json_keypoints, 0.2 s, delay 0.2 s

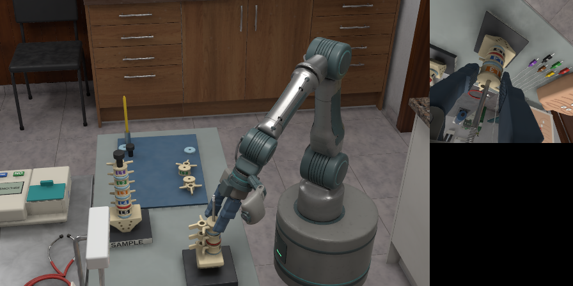R 428 332 1026, 41 11 -90, -25 97 0, 43. Base. Camera 614 1538 2044, -12 -84 -53, -99 14 0
{"arm": {"points": [378.6, 318.8, 1134.5, 436.2, 301.0, 1026.0, 420.1, 362.4, 1025.9]}, "base": [0.0, 0.0, 0.000]}

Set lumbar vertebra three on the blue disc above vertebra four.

{"arm": {"points": [378.9, 319.8, 1134.3, 438.1, 295.6, 1025.8, 418.7, 369.7, 1025.7]}, "base": [0.0, -0.1, 0.000]}
